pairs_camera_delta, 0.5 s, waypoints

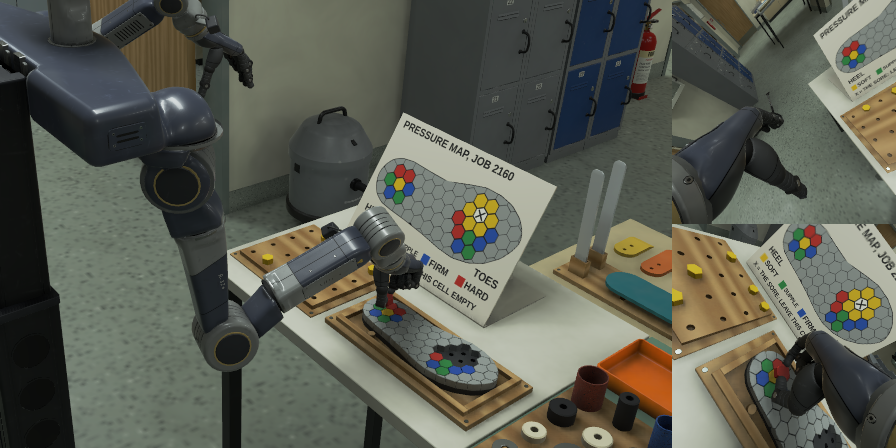R 98 143 1655, -3 87 48, 42 -43 80, 8, tips 18 30 107, 18 62 108, 7 44 63, -10 42 56, -22 41 52. L -231 -286 1850, -6 87 49, -76 28 -58, 96, tips 15 12 123, 21 -106 124, 4 -106 125, -13 -107 122, -28 -104 102. Base. Camera 1846, 6 -87 -49

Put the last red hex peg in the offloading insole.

R: position x=+73 y=+49 z=-70 rotation rx=-0.5 ry=-2.0 rz=-2.1 grip=-8 thumb thumb_x=+0 thumb_y=+12 thumb_z=-6 index index_x=+3 index_y=-13 index_z=-7 middle middle_x=+0 middle_y=+0 middle_z=+0 ring ring_x=+0 ring_y=+0 ring_z=+0 little little_x=+1 little_y=-1 little_z=+1 | L: position x=+0 y=+0 z=+0 rotation rx=+0.1 ry=+0.0 rz=+0.0 | base forward=+0 left=+0 turn_left=+0.0
